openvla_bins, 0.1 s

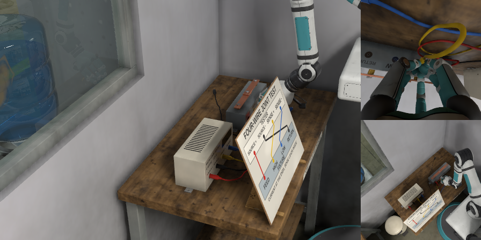R 326 -49 2025, -57 52 64, -78 -10 -61, 0, tips 0 -12 146, 16 2 147, 2 1 141, -6 9 146, -9 -3 145. Base. Camera 1069, -5 -86 -51

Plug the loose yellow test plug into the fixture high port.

127 127 128 128 127 130 0 128 128 128 128 128 128 128 128 128 128 128 128 128 128 128 128 128 128
